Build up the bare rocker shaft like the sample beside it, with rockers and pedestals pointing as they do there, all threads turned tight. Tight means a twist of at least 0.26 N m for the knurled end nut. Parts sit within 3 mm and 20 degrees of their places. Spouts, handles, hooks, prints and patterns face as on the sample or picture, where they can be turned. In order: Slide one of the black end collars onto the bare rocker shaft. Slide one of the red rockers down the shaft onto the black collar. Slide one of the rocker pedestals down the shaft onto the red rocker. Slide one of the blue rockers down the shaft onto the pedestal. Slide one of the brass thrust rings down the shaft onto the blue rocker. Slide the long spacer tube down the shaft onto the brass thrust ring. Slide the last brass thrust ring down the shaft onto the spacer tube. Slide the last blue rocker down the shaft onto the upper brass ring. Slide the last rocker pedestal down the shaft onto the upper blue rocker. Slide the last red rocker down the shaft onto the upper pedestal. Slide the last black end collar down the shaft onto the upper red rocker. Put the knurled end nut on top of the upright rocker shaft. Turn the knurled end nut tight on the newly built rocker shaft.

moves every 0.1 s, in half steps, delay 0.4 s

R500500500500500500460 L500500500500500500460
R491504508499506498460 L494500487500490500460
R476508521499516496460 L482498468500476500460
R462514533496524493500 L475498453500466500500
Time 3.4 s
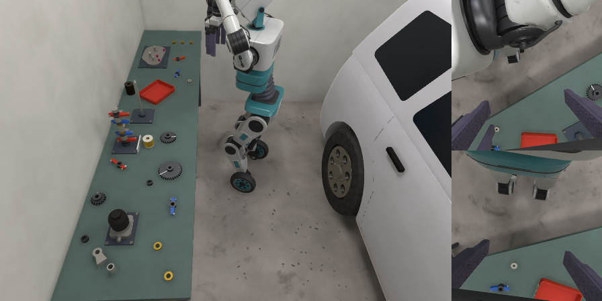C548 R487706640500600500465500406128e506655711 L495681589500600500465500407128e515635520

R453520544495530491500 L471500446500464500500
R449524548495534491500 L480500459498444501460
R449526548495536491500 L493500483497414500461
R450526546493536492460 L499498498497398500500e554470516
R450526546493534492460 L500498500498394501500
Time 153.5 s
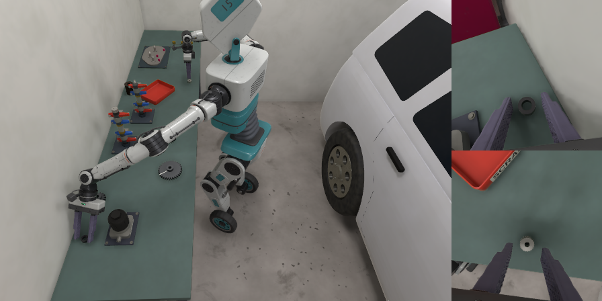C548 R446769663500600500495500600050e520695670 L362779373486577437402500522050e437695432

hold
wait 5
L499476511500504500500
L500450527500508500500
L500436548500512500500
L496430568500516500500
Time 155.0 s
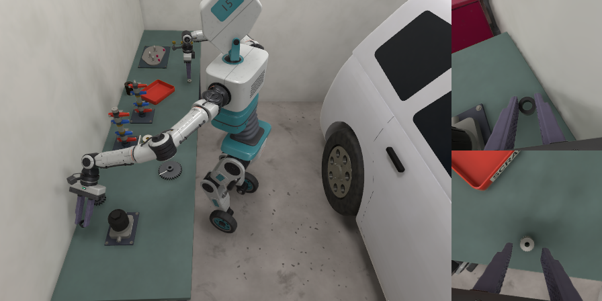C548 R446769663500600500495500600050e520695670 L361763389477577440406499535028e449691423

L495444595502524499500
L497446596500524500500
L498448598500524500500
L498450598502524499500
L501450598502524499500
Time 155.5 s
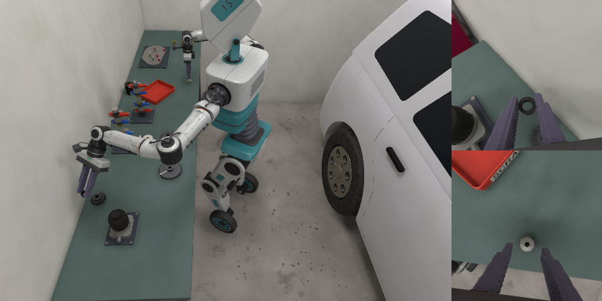C548 R446769663500600500495500600050e520695670 L360745413464577447417500556028e454692420

L502452599500524500500
L503454601500524500500
L505456600500522497500
L508456600500522500500e469478525
L509458601500522500500e467472526
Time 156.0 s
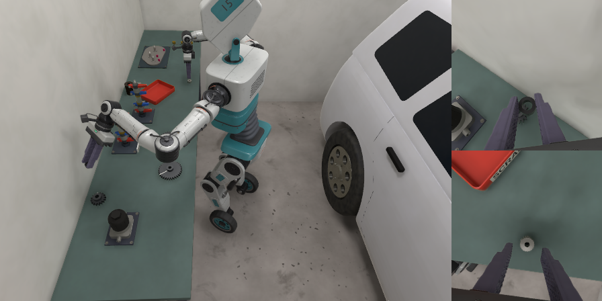C548 R446769663500600500495500600050e520695670 L360731441453577456432500573028e450690423

L510460603500522500500
L510464603500522500500
L512466604500524500500
L514468604502524499500
L514470604502522499500
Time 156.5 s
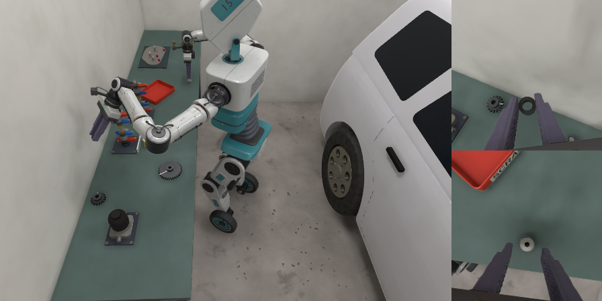C548 R446769663500600500495500600050e520695670 L363719469445576467449500586028e440683430

L516472606500524500500e466468546
L517474607500526500500e470464548
L518476609501528502500
L518480609501528502500
L520486610500530500500
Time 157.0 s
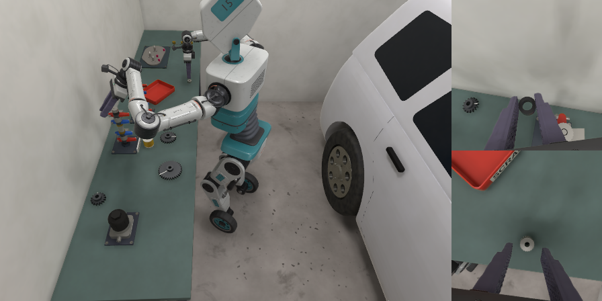C548 R446769663500600500495500600050e520695670 L367710498439577480470501595028e430675442

L520490610502532499500
L523496611502534499500
L524500609500536500500e484484549
L524504606501538502500e487488543
L526510605503538500500e486498542
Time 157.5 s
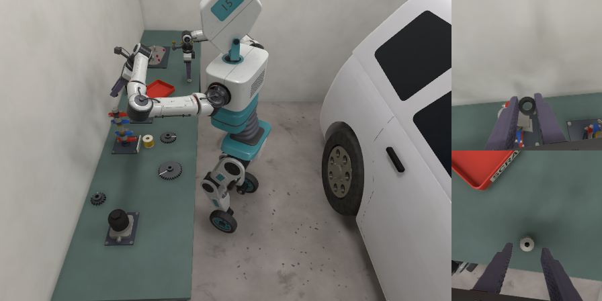C548 R446769663500600500495500600050e520695670 L372705529436577498497500600028e422669457

L526518602502538499500e486502544
L525524598500536500500
L519532576500528500500
L514534552501518502500
L508522525503510500500
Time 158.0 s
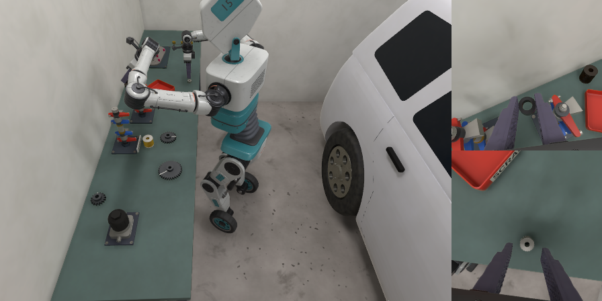C548 R446769663500600500495500600050e520695670 L379708559439577520532500595028e417667470

hold
hold
L499500498
hold
hold
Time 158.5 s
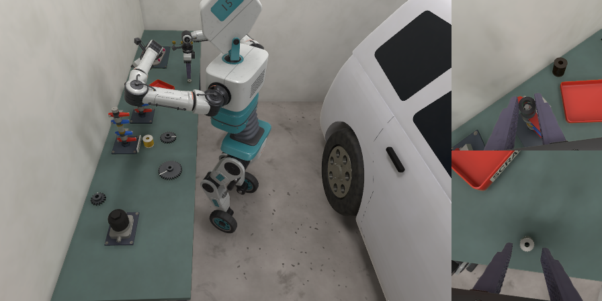C548 R446769663500600500495500600050e520695670 L383714571443577530546500589028e415670476

L497500500
hold
L500500500
hold
hold
R500522500 L497510500
